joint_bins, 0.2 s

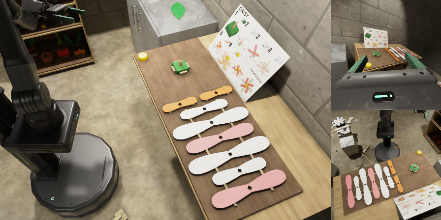R joints -103 33 106 -69 103 -58, 199 390 1136, 98 -19 -7, -15 -93 34, 110. Torso joints 445. Base. Camera 606 -629 1873, 0 56 -83, 100 0 1

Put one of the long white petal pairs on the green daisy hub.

127 128 128 128 129 128 255 128 169 145 119
